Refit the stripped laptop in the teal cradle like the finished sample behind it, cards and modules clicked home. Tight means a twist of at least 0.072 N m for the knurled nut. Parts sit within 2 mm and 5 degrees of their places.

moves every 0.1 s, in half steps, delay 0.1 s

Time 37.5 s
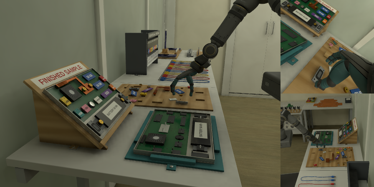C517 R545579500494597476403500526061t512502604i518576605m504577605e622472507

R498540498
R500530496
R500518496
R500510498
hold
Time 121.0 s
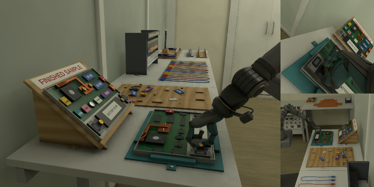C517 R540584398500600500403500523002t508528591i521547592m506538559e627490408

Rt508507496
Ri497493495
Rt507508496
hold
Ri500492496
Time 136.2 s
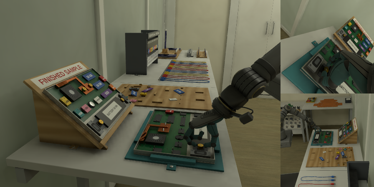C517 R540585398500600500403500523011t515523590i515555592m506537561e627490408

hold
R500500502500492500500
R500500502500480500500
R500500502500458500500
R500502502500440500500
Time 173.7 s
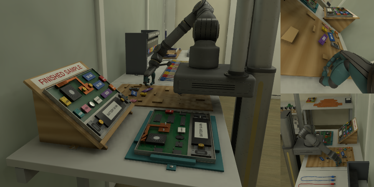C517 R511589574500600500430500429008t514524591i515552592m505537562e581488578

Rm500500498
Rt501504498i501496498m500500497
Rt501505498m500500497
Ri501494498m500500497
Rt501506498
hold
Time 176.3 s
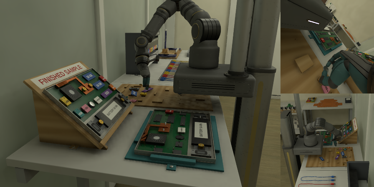C517 R505574498501600500515500401008t515524591i515552592m506538553e541476565

R527498306500426500500
R533500309498426500500
R540502311498424500500
R548504314498424498500
R552506317500424500500
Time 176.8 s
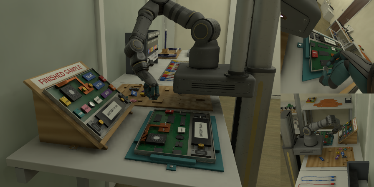C517 R510574462501600501560500420008t515524591i515552592m506538553e516482541

R557508319500426500500
R559510323500426500500
R560512330500430500500
R559512345498434500500
R556514371498444500500
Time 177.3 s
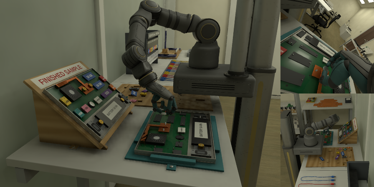C517 R520576429501600502590500457008t515524591i515552592m506538553e507495506

R549520400498456500500
R539530435500470500500
R530540462500482500500
R520542484
R514536496
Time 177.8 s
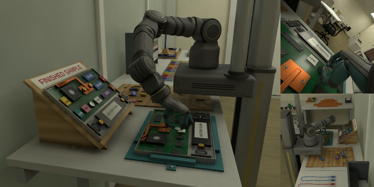C517 R528582415501600502597500477008t515524591i515552592m506538553e512504488

R508524501
hold
hold
hold
hold
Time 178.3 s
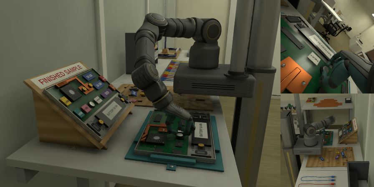C517 R529585415501600502597500477008t515524591i515552592m506538553e512506488

hold
hold
hold
hold
R500498504
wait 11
R500498500
R500498500500498500500
R500500498
R500504500
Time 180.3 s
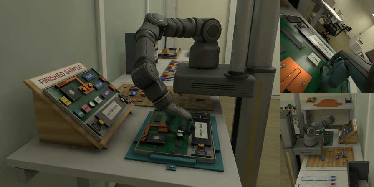C517 R529585415501600502598500478008t515524591i515552592m506538553e512506488

R500506500
R500508502
R500506502
hold
R500504502
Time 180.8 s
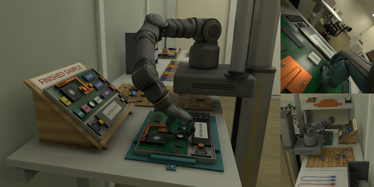C517 R529586415501600502598500478008t515524591i515552592m506538553e512506487

R500498502
hold
hold
hold
hold
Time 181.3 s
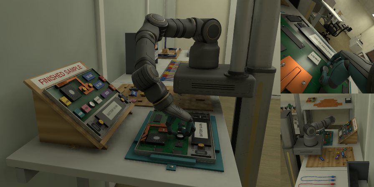C517 R529586415501600502598500478008t515524591i515552592m506538553e512506487

hold
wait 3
Rt501508497i501493497
Rt500502499i500498499
Rt500499500i500501500
Rt500498500i500502500
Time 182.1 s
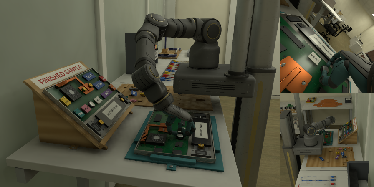C517 R529586415501600502598500478008t515524591i515552592m506538553e512506487

Rt500497500i500503500
Ri500504500m500500502
Rt499500500i499503500m500499505
Rm500500505
Rm500500505
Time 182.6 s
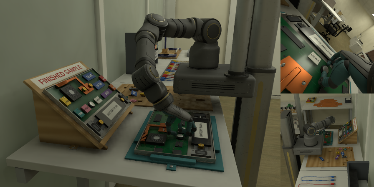C517 R529586415501600502598500478012t515522591i514556592m506537557e512506487

R498494500498500500500m500500504
R498488498m500499503
R496484496496500502500
R496482496496500502500m500500501
hold
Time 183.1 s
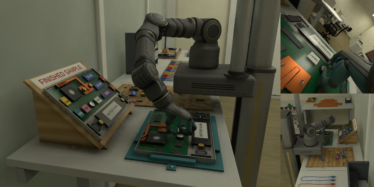C517 R529584414500600501598500478011t514522591i514557592m506536562e512505488

hold
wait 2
R500498502i500499500
Rt501505500i501495500
R502498502500500498500
Rt500504500i500495500
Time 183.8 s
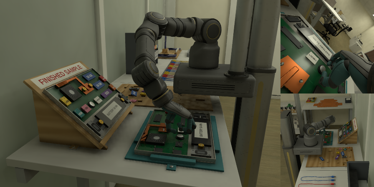C517 R528583414500600500598500478008t515525591i515554592m506537562e512505488

Ri501495500
R500502502i501495500
R500506502t500501500i501495500
R500510502t500502500i500495500
R500512502t500504500i500495500
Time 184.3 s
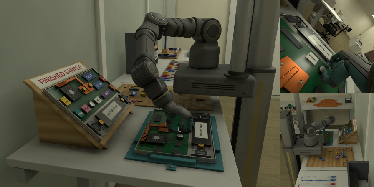C517 R529584414500600500598500478001t515528591i516546592m506537562e512505488

R500514502t500504500
R500516502t500504499i500498499
R502518502t500504499
R502522502t500504500
hold
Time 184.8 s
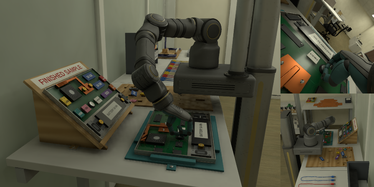C517 R529586414501600500598499478000t515532590i516542591m506537562e512507487

hold
Rt500503501
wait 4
Ri499502502
hold
Rt500498501i499505502
R500514502t500491501i498512502
R500506502t500483501i498520501
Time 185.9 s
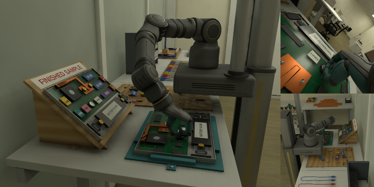C517 R529586414501600500598499478000t515533589i516543589m506537562e512507487

R498498502t500479502i497525502
R496490504t499479502i497522501
R500482504500496500500t500485501i498514501
R498478504500494500500t500490500i499504501
R499466506500488500500t500503500i500496501
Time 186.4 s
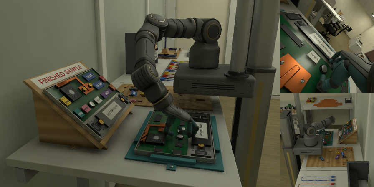C517 R529585414500600500598500479031t514510591i513569590m506537562e512506487

R497456512498484500500t501508500i501493501
R491450531498484500500i501493501
R486448556500488500500t500505500
R478458589500496500500i500498500
R471470618500506500500
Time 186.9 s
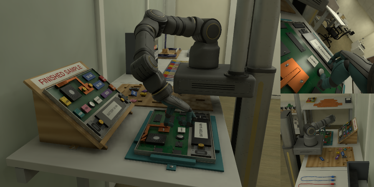C517 R528577419500600500599500487019t515517591i514561592m506537562e510499493

R464480645500518500500
R460488665502530500500
R457490678502542500500
R458492684502552498500e526446684
R458492686502562498500e551448688
